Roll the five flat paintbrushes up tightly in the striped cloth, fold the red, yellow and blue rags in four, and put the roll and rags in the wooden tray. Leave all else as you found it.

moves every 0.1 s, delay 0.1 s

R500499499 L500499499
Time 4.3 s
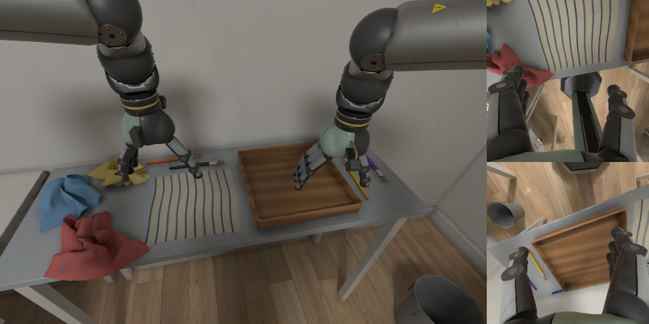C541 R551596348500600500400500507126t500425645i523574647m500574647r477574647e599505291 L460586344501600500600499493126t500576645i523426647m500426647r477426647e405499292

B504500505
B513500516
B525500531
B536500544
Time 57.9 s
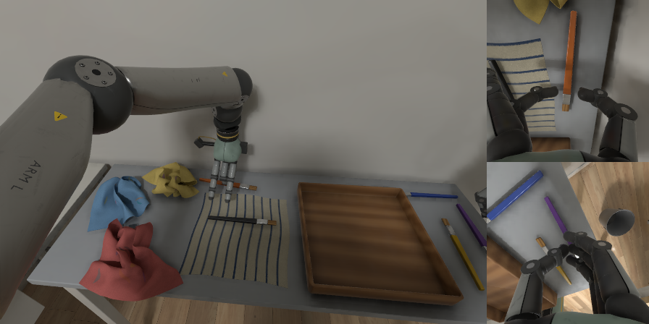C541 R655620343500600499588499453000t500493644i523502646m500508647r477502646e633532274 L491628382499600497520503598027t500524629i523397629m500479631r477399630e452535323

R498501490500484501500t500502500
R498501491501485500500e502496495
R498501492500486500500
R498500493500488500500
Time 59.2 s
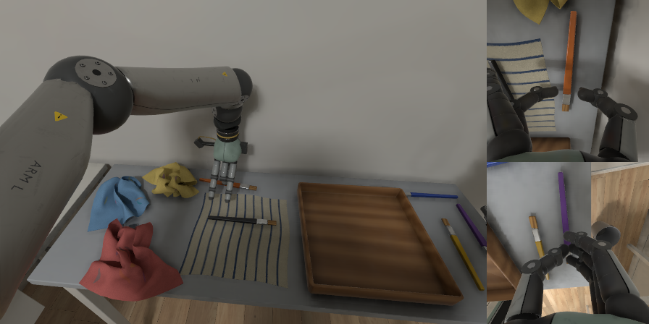C541 R655622338500600499599500486000t500493644i523503646m500508648r477503646e636531268 L491628382499600497520503598027t500524629i523397629m500479631r477399630e452535323

Rt500452507i500577496m500545504r500571499
Rt500446501i500576484m500551499r500579481
Rt500460496i500552481m500537496r500552480
Rt500472493i500525486m500526493r500525486
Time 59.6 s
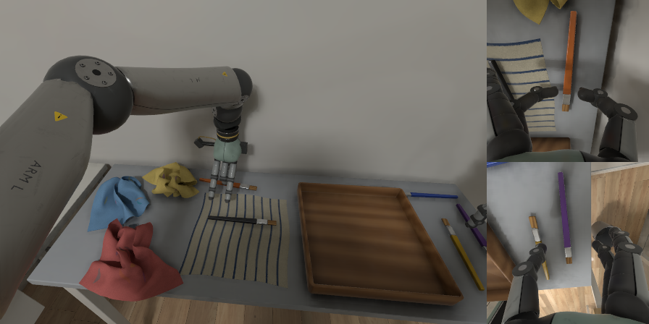C541 R655622338500600499599500486092t500447652i523581644m500556652r477581644e636531268 L491628382499600497520503598027t500524629i523397629m500479631r477399630e452535323

Rt500483493i500512492m500513495r500512491
Rt500489496m500507497r500509493
Rt500496498i500507494m500501499
R498500499t500503499m500496500 L499501498
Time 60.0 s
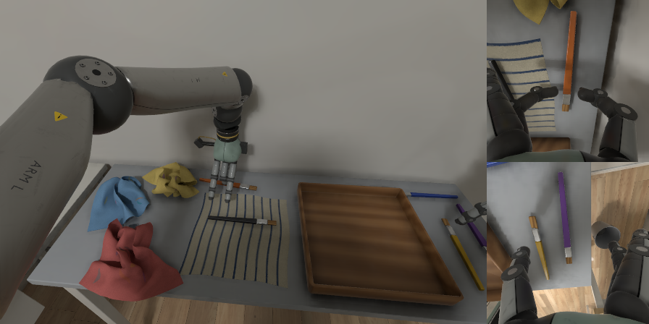C541 R655622338500600499599500486126t500426646i523598633m500573647r477601631e636531268 L491628382499600497520503598027t500524629i523397629m500479631r477399630e452535323

R498502499t500508499m500492500 L499504498
R498506499501500500500t500510499m500490500 L499508498
R498509499t500510499m500490499 L499512498499500500500
R498510499t500509500m500490500 L499513497
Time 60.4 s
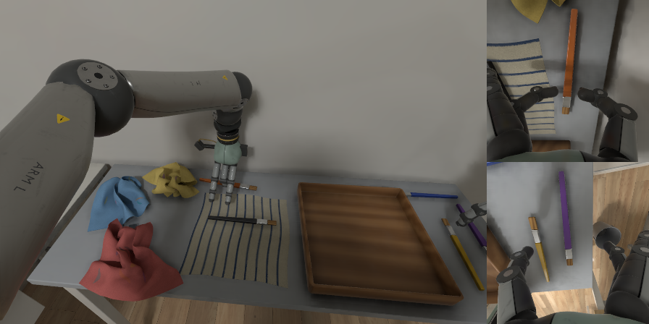C541 R654624338500600500599500486111t500435645i523602630m500563647r477603629e637531268 L491631382499600497520504598027t500524629i523397629m500479631r477399630e452536323

R498509499t500507500m500490500 L499513498
R498507499t500506500m500489500 L499509498
R498504499t500506500m500489500 L499505498
Rt500507500m500489496 L499502499
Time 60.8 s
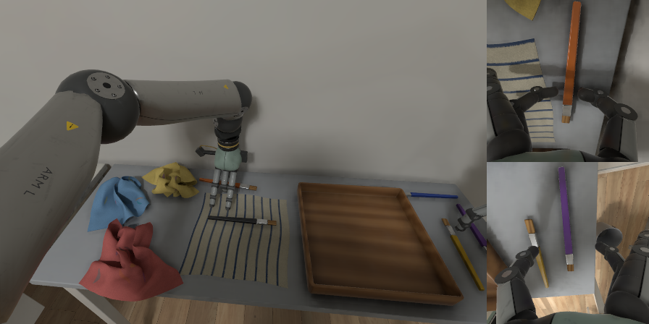C541 R654628338500600500599500486090t500443645i523602630m500550647r477603629e637533268 L491636381499600496520504598027t500524629i523397629m500479631r477399630e452539324

Rt500508499m500489491
Rt500508499m500489487
Rt500509497m500490488
Rt500509494m500490492
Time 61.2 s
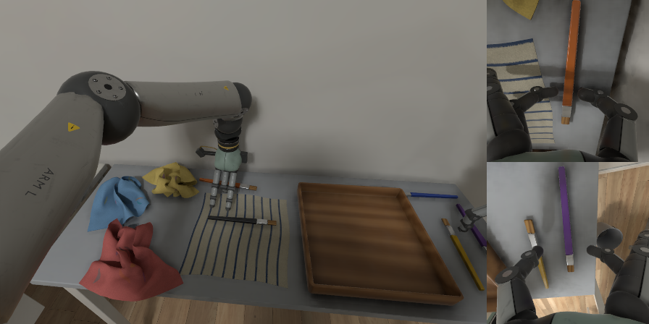C541 R654629338500600500599500486066t500451645i523602630m500535636r477603629e637534268 L491637382499600496520504598027t500524629i523397629m500479631r477399630e453540324

Rt500509491m500490496
Rt500509488m500490499
Rt500509489m500495500
Rt500509493m500496500 L499500498
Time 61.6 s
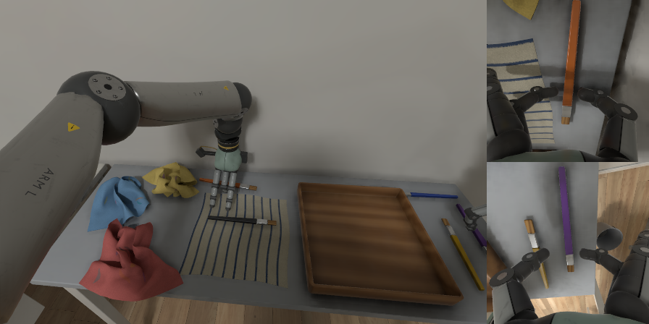C541 R654628338500600500599500486042t500464634i523602630m500523631r477603629e637534268 L491637382499600496520504598027t500524629i523397629m500479631r477399630e453540324

Rt500508497
Rt500507499
Rt500506500 L499501499
Rt500503500m500499500
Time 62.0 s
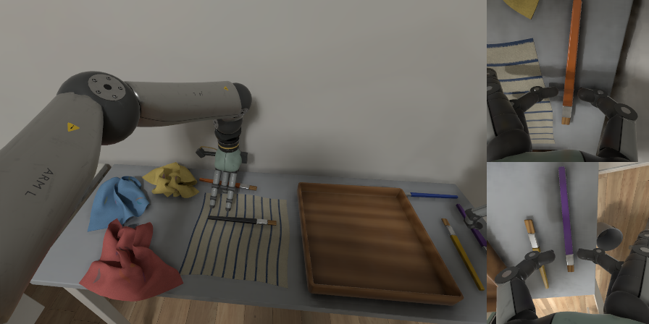C541 R654628338500600500599500486030t500473628i523602630m500521630r477603629e637534268 L491637382499600496520504598027t500524629i523397629m500479631r477399630e452540324

Rt500503499i500499501m500496498r500499501 L499501498
Rt500501500i500500499m500500501r500500499
Rm500500501 L498501499
Rt500502500i500499500m500498499r500499500
